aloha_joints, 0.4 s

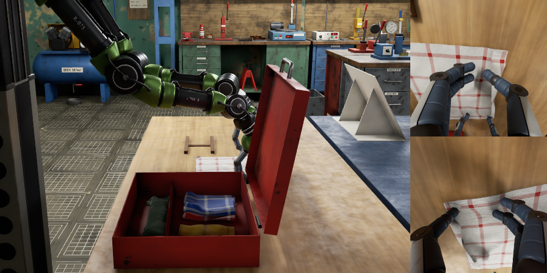R joints -15 30 48 -15 -39 -157, 681 -83 16, 0 0 -100, -100 0 0, 68, tips 0 -45 144, 12 46 145, -12 32 146. L joints -11 24 62 -9 -47 -165, 671 120 47, 0 0 -100, 100 -1 0, 14, tips 0 16 145, 12 -15 147, -12 -15 146. Torso joints 766. Base. Camera 527 -1522 545, 0 96 -27, 100 0 0
[-0.192, 0.418, 1.090, -0.161, -0.818, -2.887, 0.11, 0.000, 0.016, 0.145, 0.012, -0.015, 0.147, -0.012, -0.015, 0.146, -0.255, 0.517, 0.839, -0.259, -0.687, -2.741, 0.54, 0.000, -0.045, 0.144, 0.012, 0.046, 0.145, -0.012, 0.032, 0.146, 0.766, 0.000, 0.000, 0.000]

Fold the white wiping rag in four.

[-0.192, 0.418, 1.091, -0.161, -0.819, -2.887, 0.11, 0.000, 0.017, 0.145, 0.012, -0.015, 0.147, -0.012, -0.015, 0.146, -0.251, 0.548, 0.784, -0.263, -0.664, -2.737, 0.21, 0.000, -0.022, 0.142, 0.012, 0.024, 0.145, -0.012, 0.017, 0.144, 0.766, 0.000, 0.000, 0.000]
